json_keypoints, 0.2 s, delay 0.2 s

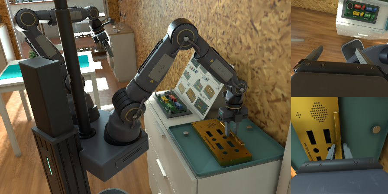R 371 -496 853, 0 0 -100, 81 -59 0, 25. L 336 211 1123, 27 -15 -95, -50 -86 0, 110. Base. Camera -556 -875 1493, 66 62 -43, 66 -75 -7
{"right": {"points": [371.0, -496.6, 973.5, 352.8, -482.9, 853.5, 389.7, -509.6, 853.5]}, "left": {"points": [303.9, 229.7, 1237.7, 303.0, 155.3, 1123.3, 368.5, 267.6, 1123.6]}, "base": [0.0, 0.0, 0.000]}

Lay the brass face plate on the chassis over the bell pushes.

{"right": {"points": [372.1, -495.6, 972.6, 363.3, -490.0, 852.7, 379.5, -501.7, 852.6]}, "left": {"points": [303.8, 229.6, 1237.6, 303.0, 155.1, 1123.2, 368.4, 267.5, 1123.6]}}
